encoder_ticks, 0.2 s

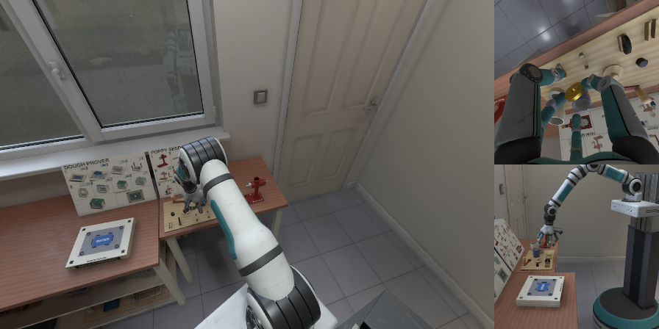R joints 5 59 82 -12 33 16, 690 -86 854, 9 -13 -99, 98 -18 12, 92, tips 0 -45 147, 24 -7 148, 34 47 146, -35 48 146, -24 -8 148. Torso joints 778. Base. Camera 9 134 1731, 58 -47 -67, -63 -78 0
2107,2718,2983,1907,2427,2225,92,0,-45,147,24,-7,148,34,47,146,-35,48,146,-24,-8,148,778,0,0,2048

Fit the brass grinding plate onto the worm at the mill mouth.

2169,2700,2992,1928,2437,2392,92,0,-45,147,7,-6,140,34,48,146,-35,48,146,-6,-7,140,777,0,0,2048
